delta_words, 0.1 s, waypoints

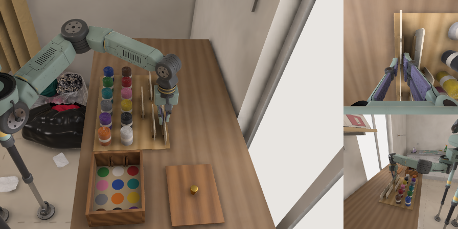R 39 827 777, 0 100 -1, -99 0 -11, 12. Base. Camera 887, 6 72 69, 100 -8 0

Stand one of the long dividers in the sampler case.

R up 1 tipaway 0 close 12 B500500500
